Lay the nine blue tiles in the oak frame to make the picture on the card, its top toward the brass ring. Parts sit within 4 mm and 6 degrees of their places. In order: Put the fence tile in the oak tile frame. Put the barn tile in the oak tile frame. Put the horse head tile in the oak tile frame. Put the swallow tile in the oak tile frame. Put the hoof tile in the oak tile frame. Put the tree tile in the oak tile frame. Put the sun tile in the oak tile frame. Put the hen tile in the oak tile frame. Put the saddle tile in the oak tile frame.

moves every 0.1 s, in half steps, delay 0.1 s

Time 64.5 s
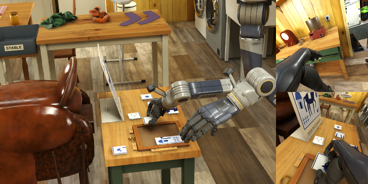C524 R502721663454589497488497599029t516517607i516578608m506545563r490542556l478542551e603689661 L538671551462592513584528547096t515512623i521394624m504394625r487393622l472396602e630689572

hold
hold
hold
R486506500502500502500
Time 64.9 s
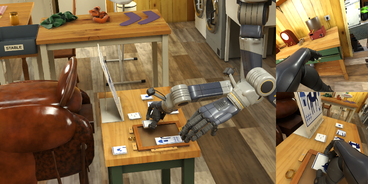C524 R502722660454589497487497599029t516517607i516578608m506545563r490542556l478542551e603689659 L539671551462592513584528547096t515512623i521394624m504394625r487393622l472396602e630689572

R472514499504500502500
R478516498
R492516499
R500516500
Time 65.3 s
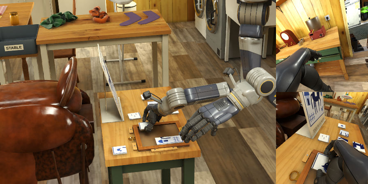C524 R497725659453588498487495599029t516517607i516578608m506545563r490542556l478542551e600688656 L538671551462592513584528547096t515512623i521394624m504394625r487393622l472396602e630689572

R502514502
R499508506
R493504507
R494500505
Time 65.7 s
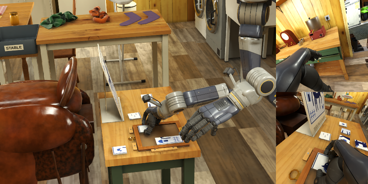C524 R497728660453588498487495599029t516517607i516578608m506545563r490542556l478542551e600688656 L539671551462592513584528547096t515512623i521394624m504394625r487393622l472396602e630689572

Rt500505499i501494499
R502500502t500502500i500498500
Rt500499500i500501501
Rt499498501i499502504
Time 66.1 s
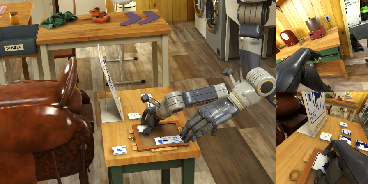C524 R496728660453588498487495599029t516517607i516578608m506545563r490542556l478542551e599688655 L538671551462592513584528547096t515512623i521394624m504394625r487393622l472396602e630689572

hold
hold
Rt500499500
Ri500503501
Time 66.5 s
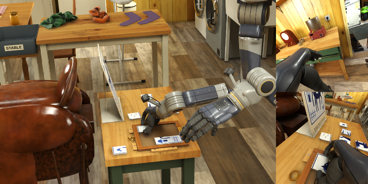C524 R496727660453588499487495599031t515515608i515578611m506545563r490542556l478542551e599688655 L539671551462592513584528547096t515512623i521394624m504394625r487393622l472396602e630689572

hold
Ri499504501
hold
R500500502i499504502
R500488504
R501472510498500498500t499497504i499507506
R497456543499498490500i500502502m500499503r500499502l500499502
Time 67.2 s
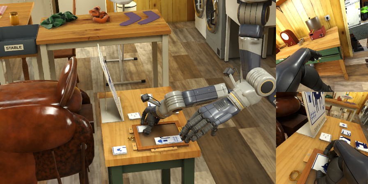C524 R496727660453588499487495599034t516515608i515582613m506545563r490542556l478542551e599688655 L538671551462592513584528547096t515512623i521394624m504394625r487393622l472396602e630689572

R492448579500496478500i500499500m500500506r500499504l500499503
R491464600499494472500t500498502m500500506l501498506
R489488606501494472500t500499501m500500506r500499506l500500504
R491502600501494474500m500499505l500500502
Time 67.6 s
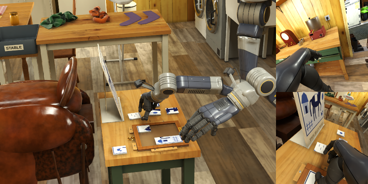C524 R495718675466594497484498599037t515511612i515583614m506545568r490541560l478540554e594686653 L539671551462592513584528547096t515512623i521394624m504394625r487393622l472396602e630689572

R493508585501494476500m500499504r500499505l500500502
R497506551500496486500r500500502
Rr500500502
R502498500m500500501l500500502
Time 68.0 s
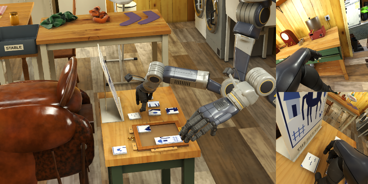C524 R493719693483598496480501598037t515511613i515583614m506543573r490540565l478540557e584684652 L538671551462592513584528547096t515512623i521394624m504394625r487393622l472396602e630689572

hold
R500502498
R483520496l501499501e487492491
R469538493502498500500e475488489
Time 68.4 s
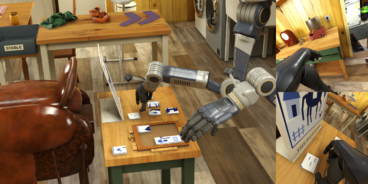C524 R493719693483598496480500598037t515511613i515583614m506543574r490540566l478540559e584684652 L539671551462592513584528547096t515512623i521394624m504394625r487393622l472396602e630689572

R471538495
R484530498
R494518497
R502510500t501504496i501496494
